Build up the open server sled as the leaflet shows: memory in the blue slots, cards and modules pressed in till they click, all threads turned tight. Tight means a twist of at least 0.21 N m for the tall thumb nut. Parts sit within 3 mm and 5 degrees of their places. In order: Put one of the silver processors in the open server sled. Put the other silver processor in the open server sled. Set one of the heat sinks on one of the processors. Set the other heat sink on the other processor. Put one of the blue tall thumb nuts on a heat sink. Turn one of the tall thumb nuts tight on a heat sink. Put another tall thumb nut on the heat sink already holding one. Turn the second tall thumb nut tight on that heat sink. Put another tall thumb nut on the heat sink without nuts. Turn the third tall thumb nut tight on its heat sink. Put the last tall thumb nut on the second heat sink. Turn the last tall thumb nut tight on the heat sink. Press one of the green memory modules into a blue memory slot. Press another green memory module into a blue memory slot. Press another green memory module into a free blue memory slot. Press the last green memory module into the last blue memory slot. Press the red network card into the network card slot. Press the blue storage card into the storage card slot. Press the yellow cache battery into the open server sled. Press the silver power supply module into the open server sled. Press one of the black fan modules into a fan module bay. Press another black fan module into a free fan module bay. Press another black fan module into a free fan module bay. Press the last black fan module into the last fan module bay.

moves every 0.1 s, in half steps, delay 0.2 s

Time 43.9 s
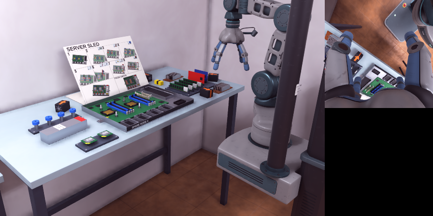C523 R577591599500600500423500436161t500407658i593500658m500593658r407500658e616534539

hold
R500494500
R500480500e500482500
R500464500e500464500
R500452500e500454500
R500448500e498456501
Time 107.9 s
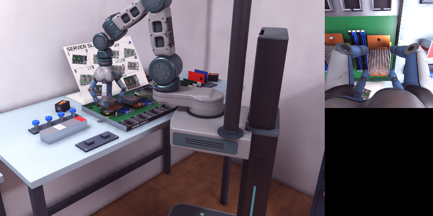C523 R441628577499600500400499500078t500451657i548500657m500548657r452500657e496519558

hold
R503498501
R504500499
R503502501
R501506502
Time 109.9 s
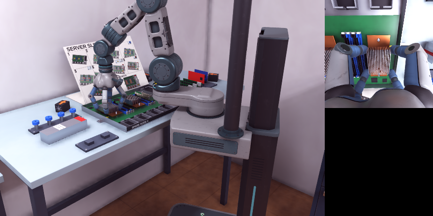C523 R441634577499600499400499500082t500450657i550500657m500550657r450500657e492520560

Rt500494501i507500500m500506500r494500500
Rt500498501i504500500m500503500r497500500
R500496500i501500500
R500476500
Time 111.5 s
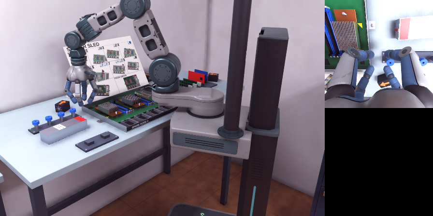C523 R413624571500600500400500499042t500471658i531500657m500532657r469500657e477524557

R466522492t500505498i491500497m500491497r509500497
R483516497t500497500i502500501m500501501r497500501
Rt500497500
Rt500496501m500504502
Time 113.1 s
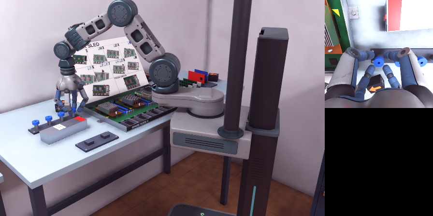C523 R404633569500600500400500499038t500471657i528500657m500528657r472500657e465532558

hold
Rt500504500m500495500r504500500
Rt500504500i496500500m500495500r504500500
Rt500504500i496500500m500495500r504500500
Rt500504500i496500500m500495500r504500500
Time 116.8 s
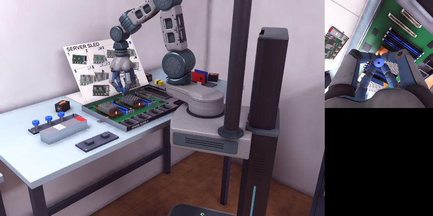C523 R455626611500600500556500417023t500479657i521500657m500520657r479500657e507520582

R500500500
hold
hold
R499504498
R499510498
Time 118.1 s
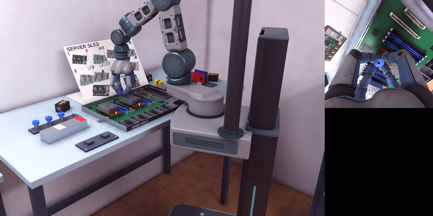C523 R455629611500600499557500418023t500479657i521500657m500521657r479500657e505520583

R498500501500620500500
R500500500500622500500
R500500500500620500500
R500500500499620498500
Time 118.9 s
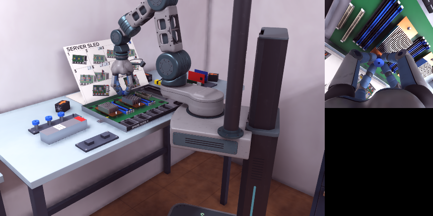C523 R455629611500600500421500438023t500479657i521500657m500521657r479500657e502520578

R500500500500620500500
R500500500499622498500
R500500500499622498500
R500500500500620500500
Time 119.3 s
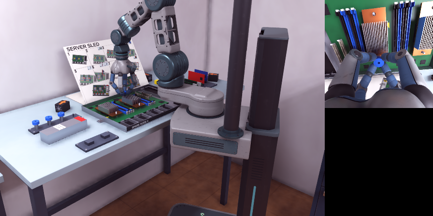C523 R455629611500600500402500520023t500479657i521500657m500521657r479500657e499520574

R500500500500620500500
R500500500500620500500
R500500500500620500500
R500498500500620500500
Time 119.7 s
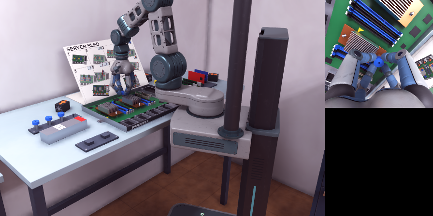C523 R455629611500600499452500588023t500479657i521500657m500521657r479500657e497520571

R500498500500620500500
R500500500500620500500
R500498500500622500500m501485493
R500498500500622500500m501485493
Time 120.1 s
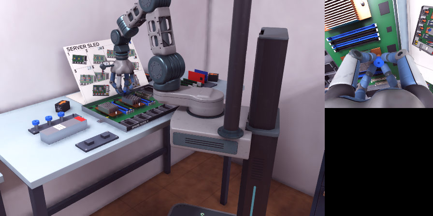C523 R455629611500600500536501593023t500479657i521500657m500521657r479500657e494520569

R500500500500620500500m501485493
R498498501500620500500m501485493
R498498501500620500500t500508497m501485493
R500498500500620500500m501485493r514500493
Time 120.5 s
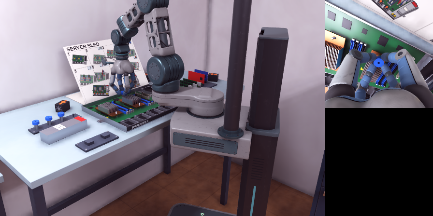C523 R455629611500600499594501533023t500479657i521500657m500521657r479500657e492521566

R500498500500620500500m501485493
R498500501500614500500m501485492
R498498501502574499500t500508496m501485493
Rm501485492
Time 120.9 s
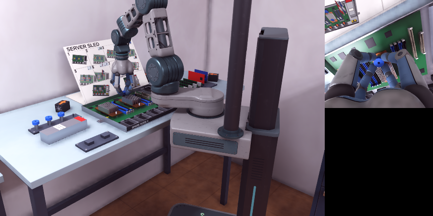C523 R455629611499600499587500450023t500479657i521500657m500521657r479500657e491522564

R500498500500504500500m501485492
Rm501485493
Rm501485493
R500500500m501485493
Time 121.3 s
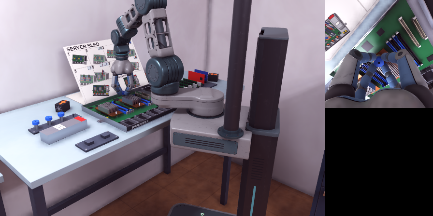C523 R455629611500600500573500432023t500479657i521500657m500520657r479500657e491522564

Rm501485493
Rm501485493
Rm501485493
Rt500505498i492500496m501491496r508500496
Rt500501499i499500499m500498499r501500499
Rt500498500i502500500m500502500r498500500
Rt500496500i503500500m500504500r496500500
Rt500497500m500503500r497500500
hold
R500500500500484500500i502500500m500502500r498500500
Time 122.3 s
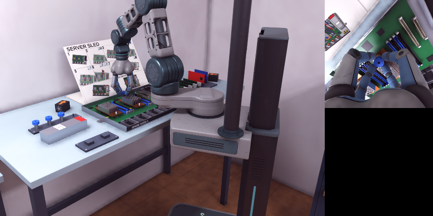C523 R455629611499600500574500432029t500476657i524500657m500523657r476500657e491522564

R500500500500442500500t500499501m500502500
R501498502500404500500i502500501m500502500
R499498503500386500500r499500501
R500500500500384500500t500499500
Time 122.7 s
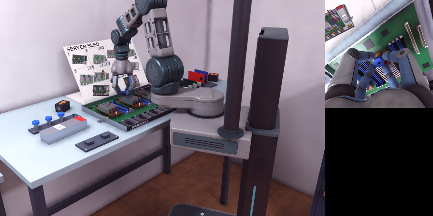C523 R455629611500600500589500454033t500474657i526500657m500526657r474500657e491522564

R499500498500384500500
R500500500500384500500
R501500502500384500500
R500500500500384500500
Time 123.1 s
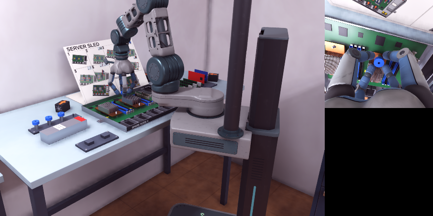C523 R455628611500600500594500535035t500473657i527500658m500527657r473500658e492521566

R500500500500384500500
R500500500500386500500
R500500500500386500500
R500500500500384500500
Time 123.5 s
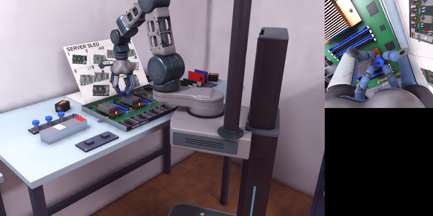C523 R455629611500600500537500593035t500473657i527500658m500527657r473500658e494520568

R500500500500384500500
R500500500500384500500
R500500500500384500500
R500500500500384500500
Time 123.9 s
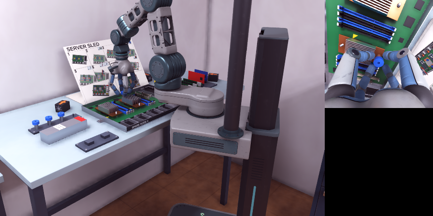C523 R455629611500600500457500590035t500473657i527500658m500527657r473500658e496520570

R500500500500386500500
R500500500500386500500
R500500500500384500500
R500500500500384500500
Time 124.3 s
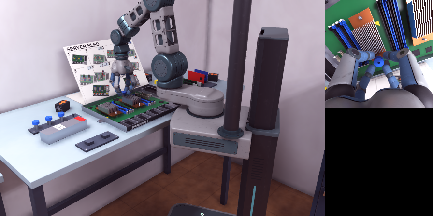C523 R455629611500600500404500529035t500473657i527500658m500527657r473500658e498520573

R500500500500384500500
R500500500500384500500
R500500500500384500500
R500498500500386500500
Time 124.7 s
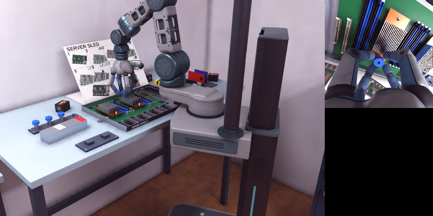C523 R455629611500600500415500448035t500473657i527500658m500527657r473500658e501520576

R500498500500386500500
R500500500500384500500
R500502500500384500500
R500500500500384500500t500505500i495500500m500495500r506500500
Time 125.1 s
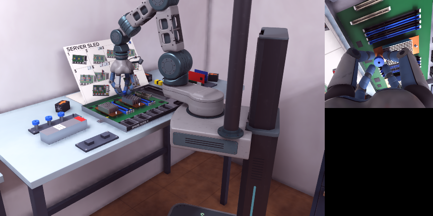C523 R455628611500600500481500402035t500473657i527500658m500527657r473500658e503520580

R500498500501386502500
R501500502501420502500t500505500i494500500m500495500r506500500
R501500502500508500500t500505500i494500500m500495500r506500500
R500500500500586500500t500505500i494500500m500499500r501500500
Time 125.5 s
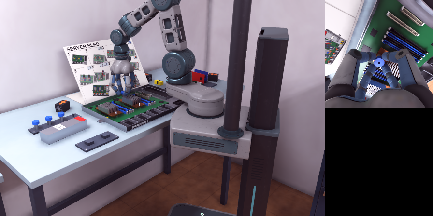C523 R455628611500600500558500418027t500477657i523500658m500523657r478500658e505520583

R500500500500620500500t500505500i500500499r501500499
R500500500500624500500t500502498i494500497m500494497r507500497
R499500498500624500500t500506496i488500494m500488494r513500494
R499500498500624500500t500509495i483500492m500482492r518500492
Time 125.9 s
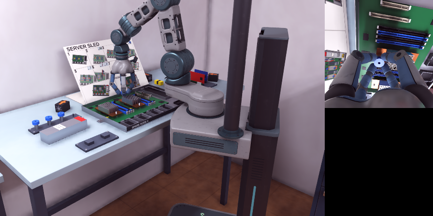C523 R455628611500600500505500400023t500481658i521500658m500523658r478500658e505520582

R500500500498622501500i483500492
R500498500498622501500m500484493
R499498498499624498500
R499498498499624498500
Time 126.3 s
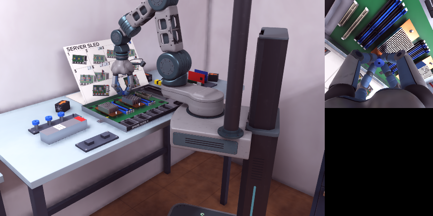C523 R455629611499600500426499433021t500481657i520500658m500521657r481500658e503520579

R497498499500622500500
R498498501500622500500
R498498501500624500500
R498498501500624500500
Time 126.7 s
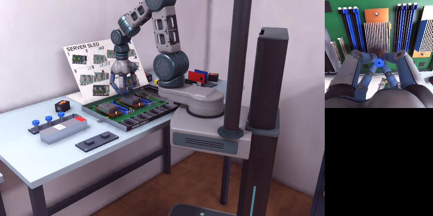C523 R455629611500600500401500515021t500481657i520500658m500521657r480500658e500520575

R498498501500624500500
R498498501500624500500
R498498501500622500500
R498498501500622500500
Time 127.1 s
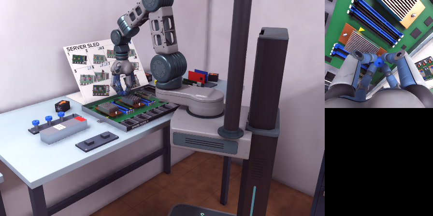C523 R455629611500600500450500586021t500481657i520500658m500521657r480500658e497520572

R498498501500624500500
R498498501500624500500
R499498503500624500500
R501498502500624500500
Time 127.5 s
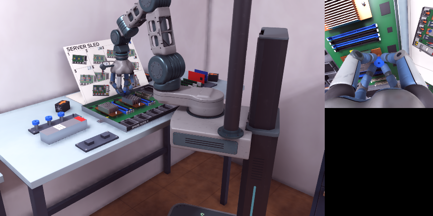C523 R455629611500600500535500594021t500481657i520500658m500521657r480500658e494520569

R501498502500624500500
R501498502500622500500
R501498502500622500500
R500498500500624500500
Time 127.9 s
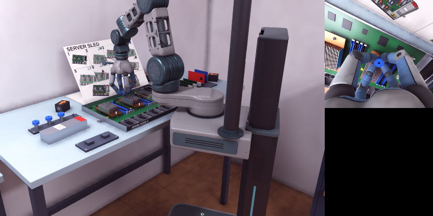C523 R455629611500600499595501532021t500481657i520500658m500521657r480500658e492521566

R500498500500624500500
R500498500502604499500
R500498500502560499500
R500498500500520500500
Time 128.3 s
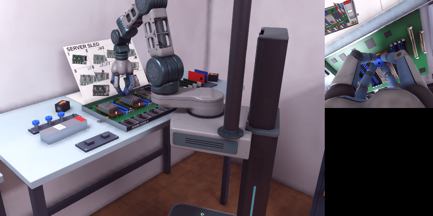C523 R455629611499600500586500448021t500481657i520500658m500521658r480500658e491522565

Rt500508496i485500493m501486493r515500493
Rt500506498i488500495m501489495r512500495
Rm501489495
Rt500506497i488500494
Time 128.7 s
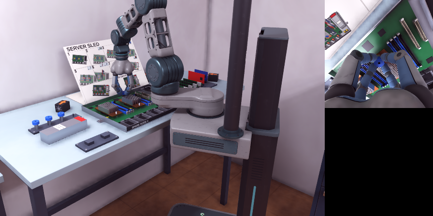C523 R455629611500600500576500435021t500481657i520500658m500521658r480500658e491522564

R502498499m501488495
R502496499
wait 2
Rt500504499i492500497m501493497r507500497
Rt500501500i499500500m500499500r501500500
Rt500498500i502500500m500502500r498500500
Rt500496500i504500500m500504500r496500500
Rt500494499i506500499m500506499r492500499
Rt500494499r494500499
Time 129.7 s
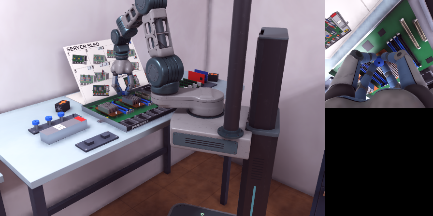C523 R455628611500600500576500435025t500479658i522500658m500522658r478500659e491522564

Rt500497500m500503499
Ri501500500m500501500r500500499
R500500500500484500500
R500500500500440500500
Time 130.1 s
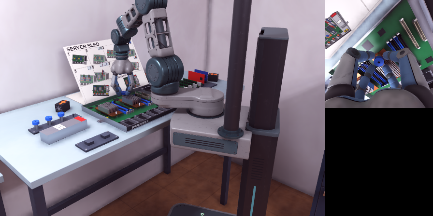C523 R455628611500600500576500435036t500473657i527500658m500527657r472500658e491522564

R500500500500402500500
R500500500500388500500
R500500500500386500500
R501500502500384500500
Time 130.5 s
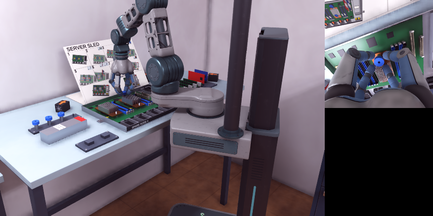C523 R455628611500600500597500477036t500473657i527500658m500528658r473500657e491521564

R501500502500384500500
R500500500500384500500
R500500500500384500500
R500500500500384500500
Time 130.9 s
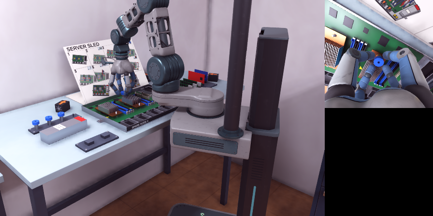C523 R455628611500600500582500557036t500473657i527500658m500528658r473500657e493521566

R500500500500384500500
R500500500498384501500
R500500500498386501500
R500500500500386500500
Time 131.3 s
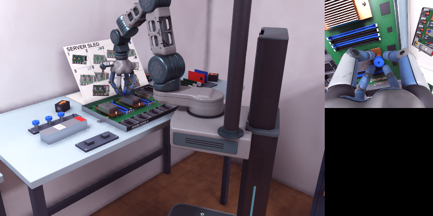C523 R455628611500600500513500599036t500473657i527500658m500528658r473500657e494520568

R500500500500384500500
R500500500500384500500
R501500502500384500500
R500500500500384500500
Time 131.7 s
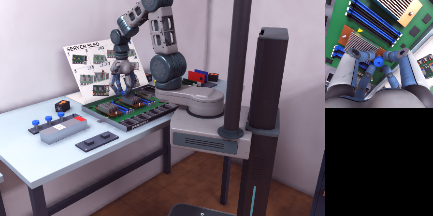C523 R455628611500600500436500577036t500473657i527500658m500528658r473500657e497520571

R500500500500384500500
R500500500500386500500
R500500500500386500500
R500500500500384500500
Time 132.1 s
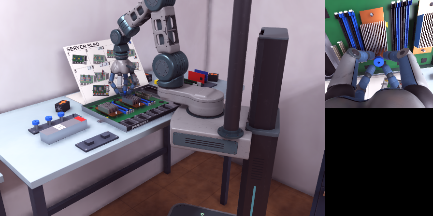C523 R455628611500600500400500504036t500473657i527500658m500528658r473500657e499520574

R500500500500384500500
R500500500500384500500
R500500500500384500500
R500500500500386500500
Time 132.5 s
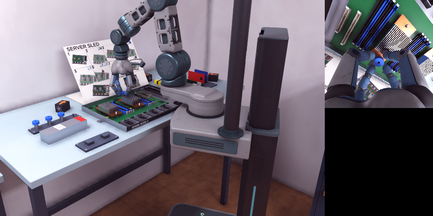C523 R455628611500600500430500429036t500473657i527500658m500528658r473500657e502520578

R500498500498386501500
R500498500498384501500
R500500500501384502500t500505500i495500500m500495500r504500500
R500500500501384502500
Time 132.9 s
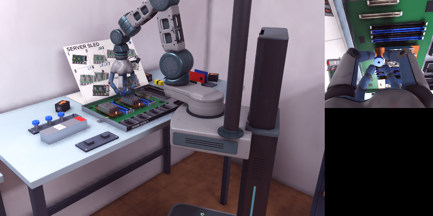C523 R455628611500600499505499400036t500473657i527500658m500528658r473500657e504520581

R500500500500420500500t500505500i494500500m500495500r504500500
R501500502500508500500t500505500i494500500m500495500r504500500
R500500500500586500500t500505500i494500500m500495500r504500500
R501500497500620500500t500501500i498500499m500498499r501500500
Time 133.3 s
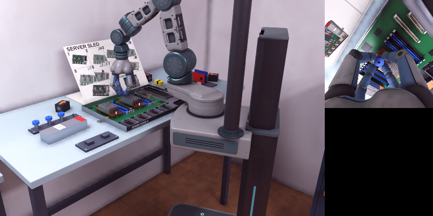C523 R455628611500600500564500423026t500478657i522500658m500523658r477500657e506520584

R499500498500624500500t500504497i492500496m500492496r506500497
R499500498500624500500t500508495i487500493m500487493r512500494
R499500498500624500500t500510494i484500491m500484492r515500492
R500500500500622500500i485500492m500485493r514500493
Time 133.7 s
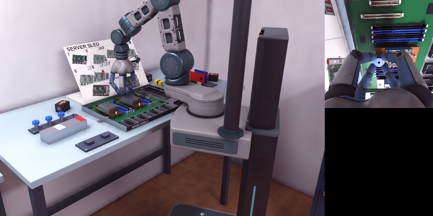C523 R455628611500600500487500401024t500479657i521500658m500521658r478500657e505520581

R500498500500622500500t500509496m500486493e483500478
R498498501500624500500r513500494
R498498501500624500500
R498498501500624500500
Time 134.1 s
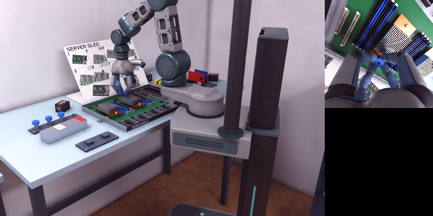C523 R455629611500600500415500447022t500480656i520500657m500521657r479500657e502520577

R498498501500624500500
R500498500500622500500
R500498500500622500500
R500498500500624500500
